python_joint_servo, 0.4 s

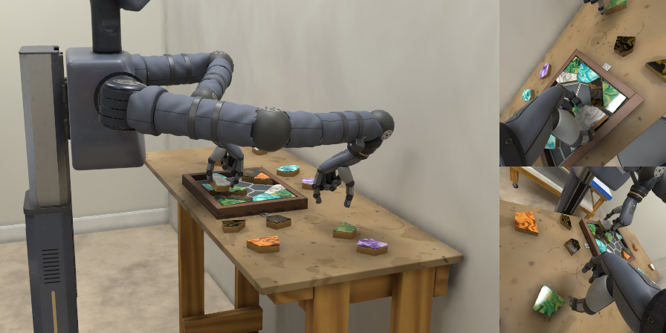R joints 84 33 -88 54 118 -102 -116, 567 -242 73, 3 -1 -100, -76 65 -3, 38, tips 15 10 124, 15 83 126, 6 43 74, -10 40 66, -21 39 60. L joints 92 15 -100 128 66 -91 109, 340 -8 68, -26 7 -96, -96 7 26, 31, tips 15 -15 124, 15 -76 125, 6 -44 64, -10 -41 57, -22 -41 52. Torso joints 695. Base. Camera -53 -1759 623, 25 93 -28, 97 -26 1
right.servo_j([1.464, 0.579, -1.540, 0.948, 2.065, -1.780, -2.030])
right.gripper.move(0.038)
right.move_thumb(0.015, 0.010, 0.124)
right.move_index(0.015, 0.083, 0.126)
right.move_middle(0.006, 0.043, 0.074)
right.move_ring(-0.010, 0.040, 0.066)
right.move_little(-0.021, 0.039, 0.060)
left.servo_j([1.604, 0.261, -1.748, 2.235, 1.148, -1.584, 1.909])
left.gripper.move(0.031)
left.move_thumb(0.015, -0.015, 0.124)
left.move_index(0.015, -0.076, 0.125)
left.move_middle(0.006, -0.044, 0.064)
left.move_ring(-0.010, -0.041, 0.057)
left.move_little(-0.022, -0.041, 0.052)
torso.move(0.695)
base.move(0.000, 0.000, 0.000)

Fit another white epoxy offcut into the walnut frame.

right.servo_j([1.437, 0.531, -1.579, 0.664, 2.051, -1.852, -2.242])
right.move_thumb(0.015, 0.011, 0.124)
right.move_index(0.015, 0.084, 0.126)
right.move_ring(-0.010, 0.040, 0.065)
right.move_little(-0.022, 0.040, 0.059)
left.servo_j([1.602, 0.255, -1.749, 2.235, 1.144, -1.590, 1.931])
left.gripper.move(0.015)
left.move_thumb(0.016, -0.022, 0.123)
left.move_index(0.016, -0.069, 0.124)
left.move_ring(-0.010, -0.042, 0.057)
left.move_little(-0.021, -0.041, 0.052)
torso.move(0.694)
